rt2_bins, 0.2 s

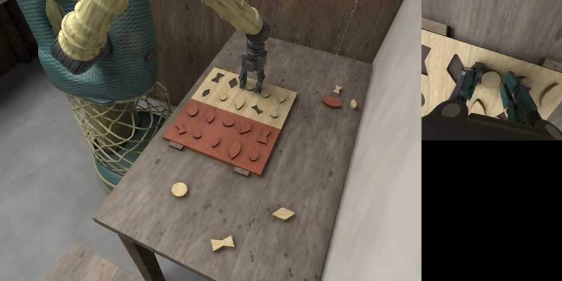R 610 89 38, 1 0 -100, 100 4 1, 50. Base. Camera 906 -813 852, -29 55 -78, 88 47 0

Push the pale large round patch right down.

0 128 128 139 130 129 130 141 128 128 128
